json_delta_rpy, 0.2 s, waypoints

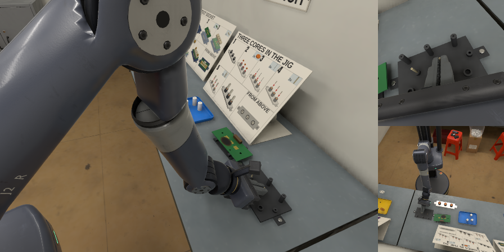R 644 -59 30, 77 -29 -56, -35 -93 0, 4. Base. Camera 288 -196 516, 46 62 -64, 82 -57 3

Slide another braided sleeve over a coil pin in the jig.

{"arm": {"position": {"x": -0.3, "y": -0.6, "z": 0.1}, "grip": 0.05}, "base": {"forward": 0.0, "left": 0.1, "turn_left": 0.0}}
